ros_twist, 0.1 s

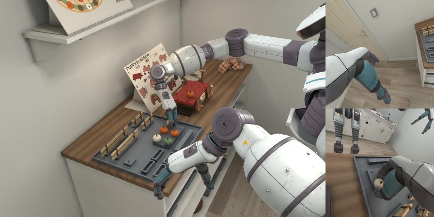R 734 -11 51, 0 0 -100, -72 70 0, 39, tips 22 28 153, 34 87 154, 9 88 154. L 379 538 268, 1 0 -100, -83 -56 -1, 119, tips 21 14 152, 30 -130 154, 6 -130 154. Base. Camera 119 1052 897, 44 -72 -53, -87 -49 -6

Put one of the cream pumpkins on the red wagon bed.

right_twist: {linear: {x: 0.000, y: 0.000, z: 0.000}, angular: {x: 0.00, y: 0.00, z: 0.00}}
right_gripper: {position: 0.032}
right_thumb: {thumb_x: 0.000, thumb_y: 0.000, thumb_z: 0.000}
right_index: {index_x: 0.000, index_y: -0.020, index_z: -0.005}
right_middle: {middle_x: 0.000, middle_y: -0.019, middle_z: -0.001}
left_twist: {linear: {x: 0.000, y: 0.000, z: 0.000}, angular: {x: 0.00, y: 0.00, z: 0.00}}
left_gripper: {position: 0.119}
left_thumb: {thumb_x: 0.000, thumb_y: 0.000, thumb_z: 0.000}
left_index: {index_x: 0.000, index_y: 0.000, index_z: 0.000}
left_middle: {middle_x: 0.000, middle_y: 0.000, middle_z: 0.000}
cmd_vel: {linear: {x: 0.000, y: 0.000}, angular: {z: 0.00}}
